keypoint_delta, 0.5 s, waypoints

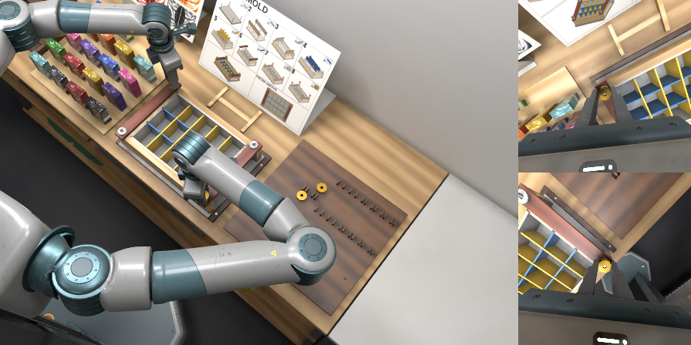R -144 1261 498, 0 100 0, -13 0 -99, 27. L -252 1261 863, 0 100 0, 50 0 -87, 29. Camera 1379, 0 91 41, 100 0 0

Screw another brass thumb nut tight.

R500500500443500480558501522 L500500501532500552468500444
